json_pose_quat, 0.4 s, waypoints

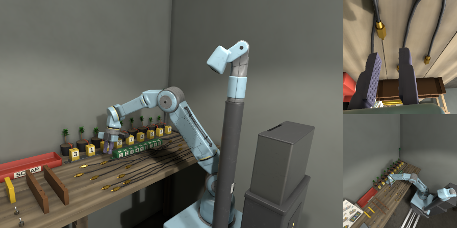R 549 255 73, -8 25 -96, -96 -28 1, 24. Base. Camera -342 725 510, 68 -69 -23, -70 -71 5
{"arm": {"position": [0.549, 0.255, 0.073], "rotation": [0.075, -0.794, 0.594, 0.109], "gripper": 0.024}, "base": [0.000, 0.000, 0.000]}

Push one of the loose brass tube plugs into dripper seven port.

{"arm": {"position": [0.563, 0.261, 0.045], "rotation": [0.081, -0.804, 0.579, 0.109]}}
